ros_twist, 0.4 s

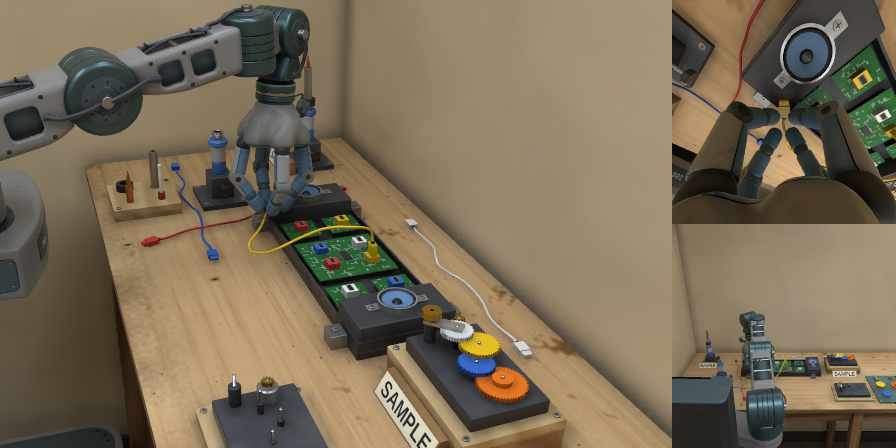R 513 -58 844, -9 -10 -99, 4 -99 10, 18, tips 0 -20 157, 21 0 156, 0 16 156, -17 0 155. Base. Camera 236 -1133 1359, 30 84 -45, 94 -33 3

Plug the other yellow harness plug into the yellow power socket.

twist: {linear: {x: -0.001, y: 0.000, z: -0.012}, angular: {x: 0.13, y: -0.11, z: 0.00}}
gripper: {position: 0.016}
thumb: {thumb_x: 0.000, thumb_y: 0.000, thumb_z: 0.000}
index: {index_x: 0.000, index_y: 0.000, index_z: 0.000}
middle: {middle_x: 0.000, middle_y: 0.000, middle_z: 0.000}
ring: {ring_x: 0.000, ring_y: 0.000, ring_z: 0.000}
cmd_vel: {linear: {x: 0.000, y: 0.000}, angular: {z: 0.000}}
